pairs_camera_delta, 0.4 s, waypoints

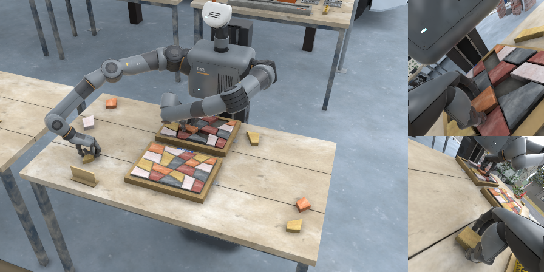R -523 82 1804, 0 78 62, 99 -7 8, 40, tips 17 17 124, 26 73 125, 6 75 124, -13 40 67. L -80 -49 1913, 1 78 62, -52 54 -66, 36, tips 17 -18 123, 26 -71 124, 6 -70 125, -14 -43 57. Base. Camera 1190, 0 -78 -63

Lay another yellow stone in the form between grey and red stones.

R: position x=+0 y=+1 z=+1 grip=-19 thumb thumb_x=+1 thumb_y=+16 thumb_z=-3 index index_x=-1 index_y=-8 index_z=-2 middle middle_x=+0 middle_y=-9 middle_z=-2 ring ring_x=+0 ring_y=+0 ring_z=-3 | L: position x=+0 y=+0 z=+1 grip=-15 thumb thumb_x=+0 thumb_y=-15 thumb_z=-2 index index_x=-1 index_y=+5 index_z=-1 middle middle_x=+0 middle_y=+10 middle_z=-3 ring ring_x=+0 ring_y=+0 ring_z=+0 | base forward=+0 left=+0 turn_left=+0.0
